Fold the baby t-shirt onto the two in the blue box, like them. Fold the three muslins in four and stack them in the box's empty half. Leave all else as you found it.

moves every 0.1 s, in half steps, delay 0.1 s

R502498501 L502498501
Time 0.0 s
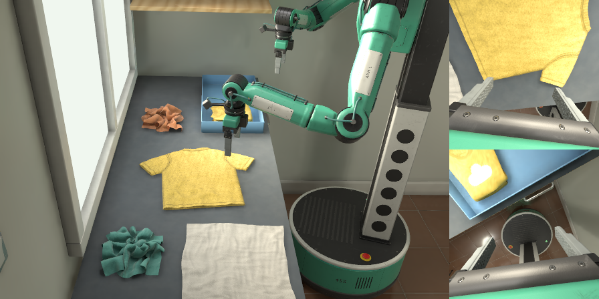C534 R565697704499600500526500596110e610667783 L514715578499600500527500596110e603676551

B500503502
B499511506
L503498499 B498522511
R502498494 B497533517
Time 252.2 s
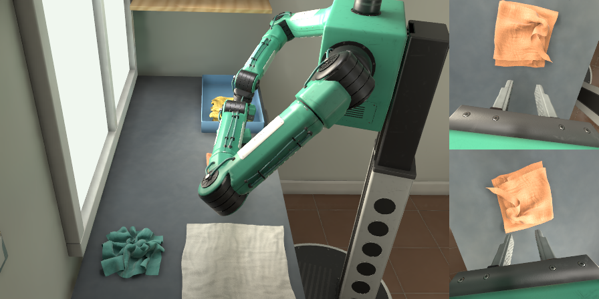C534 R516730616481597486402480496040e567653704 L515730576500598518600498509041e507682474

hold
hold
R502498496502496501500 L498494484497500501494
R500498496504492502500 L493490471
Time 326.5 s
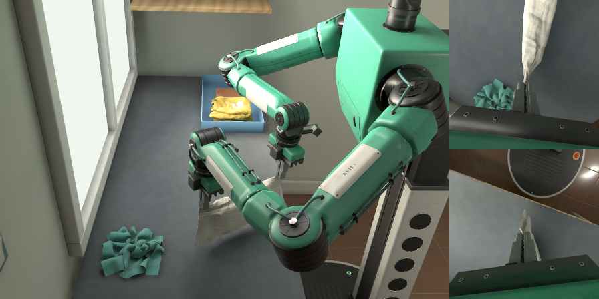C534 R550709527496600508554509416002e517658608 L494709491496600507553508416002e543655408

hold
hold
hold
hold
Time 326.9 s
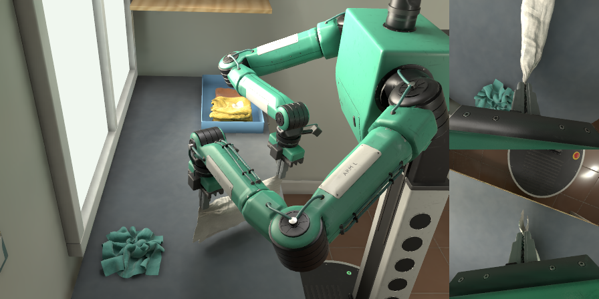C534 R550708527496600508554509416002e517658608 L494709491496600507553508415002e543655408

hold
hold
hold
hold
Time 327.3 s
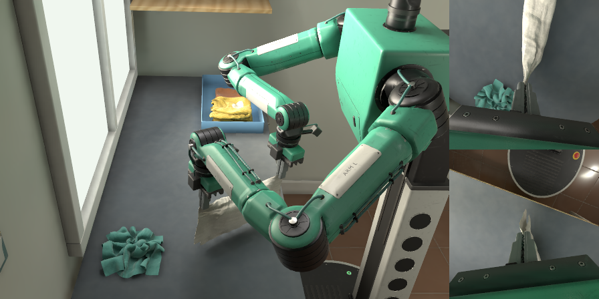C534 R550708527496600508554509416002e517658608 L494709491496600507553508415002e543655408

hold
hold
hold
hold
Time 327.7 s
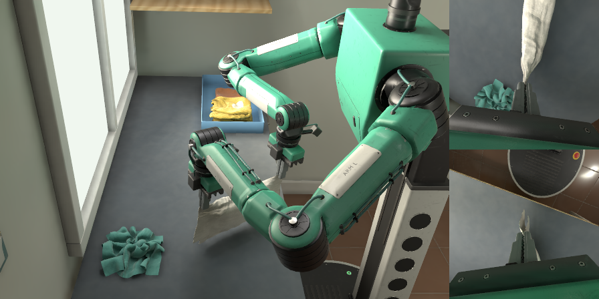C534 R550708527496600508554509416002e517658608 L494709491496600507553508415002e543655408

hold
hold
R505498504 L499496502
R507496505 L498494499
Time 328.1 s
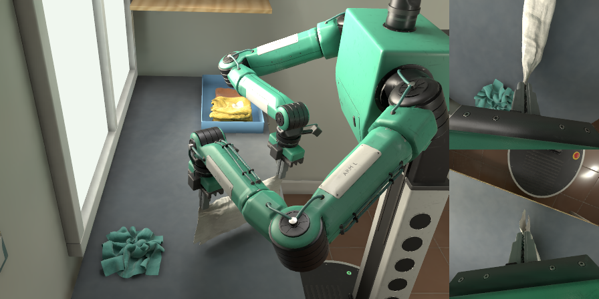C534 R550708527496600508554509416002e517658608 L494709491496600507553508415002e543655408

L496492498
R506498502 L496494498
hold
hold
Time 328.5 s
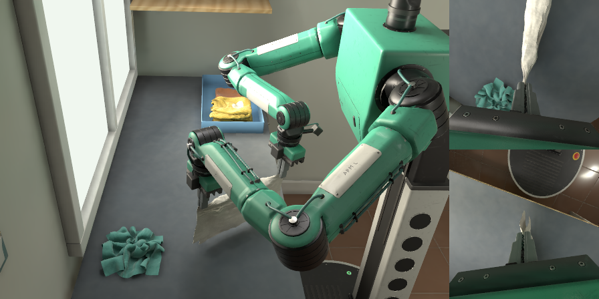C534 R551708528496600508554509416002e517658609 L493708491496600507553508415002e543654408

hold
hold
hold
hold
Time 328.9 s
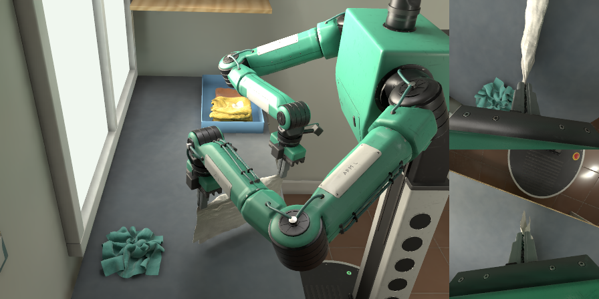C534 R551708528496600508554509416002e517659608 L492708491496600507553508415002e543654408

hold
hold
R496506514497502501500 L495504511
R491514527496502500500 L486512522
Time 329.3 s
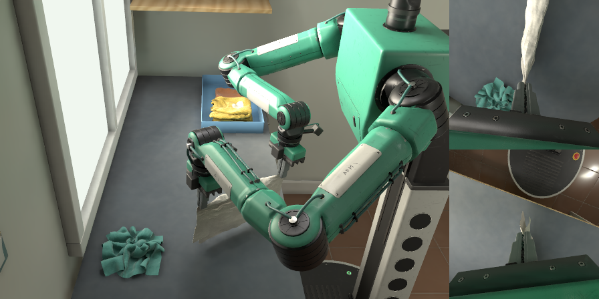C534 R551708528496600508553509416002e517659608 L492708491496600507553508415002e543654408

R484520539496500498500 L479520535498498499500
R480524544496500498500 L476524542496498498500
R477528545 L475526544
R477528545498500499500 L475526544
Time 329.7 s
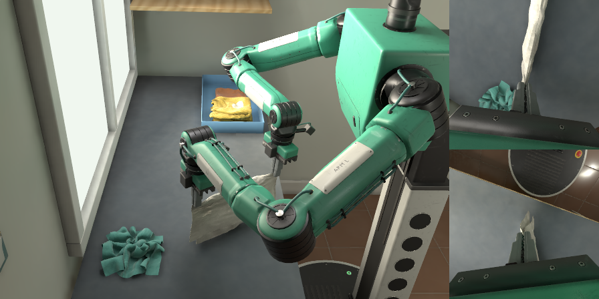C534 R547713536496600505553506415002e519659619 L487713498497600506554506416002e539657415

R477528545497500497500 L476526542497500501500
R478528543497500497500 L476528542496500498500
R476532542496500498500 L477530540496500498500
R477534540496500498500 L478532538496500498500
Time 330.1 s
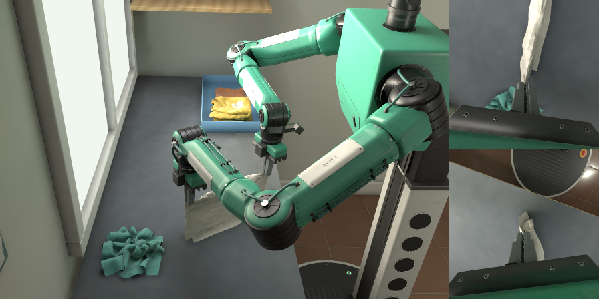C534 R541720545498600503553503415002e524658633 L482720507498600504554504416002e533660426

R479534539494500498500 L478534536494500498500
R480534537494500498500 L478534536494500498500
R480534537495500496500 L478534536494500500500
R481536535493500495500e524492540 L479534535494500500500
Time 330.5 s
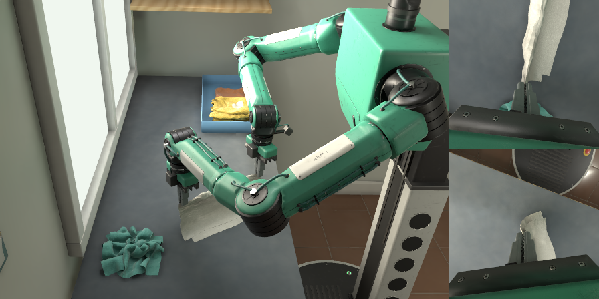C534 R536728553500600499553499415002e530658644 L476727516501600500554500416002e529663438

R481536535493500497500 L479536535493500497500
R479536535493500497500 L479536535493502497500
R481536535492500494500 L479534535493502497500
R481536535492500494500 L479532535491500496500
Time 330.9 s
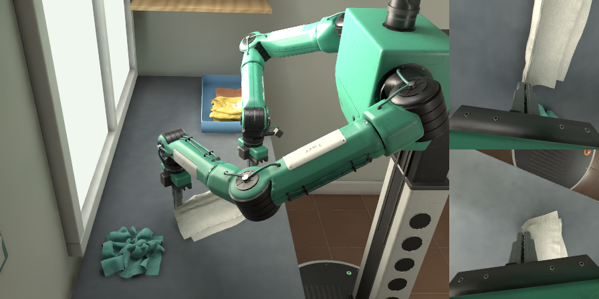C534 R531736561503600493553493416002e536657653 L472736524504600495553494415002e526665452

R478532536492502494500 L479530535489500495500
R478530536490500494500 L477528534489500495500
R480530537488500493500 L476528536490500494500
R480528537488500493500 L476526536488500493500
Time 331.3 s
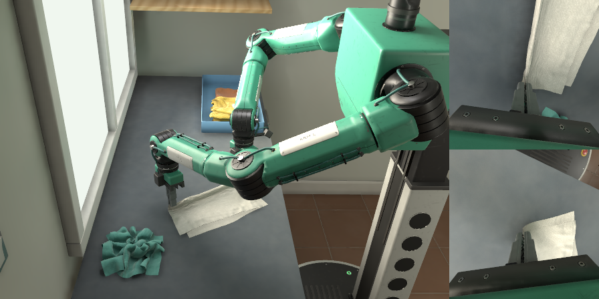C534 R526743569508599486553484417002e542656660 L466743532509599487553484416002e524665470

R482520532490500494500 L481518529489500495500
R489512521492500494500 L488510519490500498500
R497504507 L493504506
hold
